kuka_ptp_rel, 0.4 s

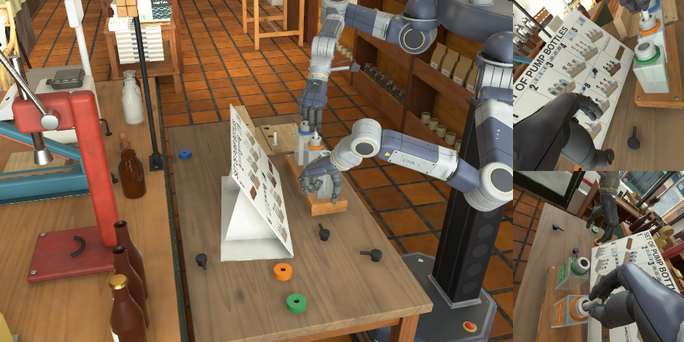R joints 41 97 -95 103 94 -46 2, 469 -45 204, 2 -1 -100, 50 87 0, 3, tips 15 36 124, 24 54 125, 7 53 126, -10 42 56, -22 42 51. L joints 55 60 -67 86 75 -75 -29, 536 218 144, 0 -1 -100, -64 77 0, 57, tips 15 -11 124, 24 -83 126, 7 -83 126, -10 -40 66, -21 -39 60. Torso joints 597. Base. Camera 907 1217 861, -17 -84 -52, -98 21 -2

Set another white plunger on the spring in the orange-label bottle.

R: PTP_REL {A1 -0.03, A2 -0.35, A3 -0.35, A4 -0.01, A5 -0.44, A6 0.26, A7 0.05}
R: GRIP(0.0)
R: SET_thumb({thumb_x -0.3, thumb_y -2.5, thumb_z 1.0})
R: SET_index({index_x 0.2, index_y 0.9, index_z 0.8})
R: SET_middle({middle_x 0.5, middle_y 1.1, middle_z 0.9})
L: GRIP(57.8)
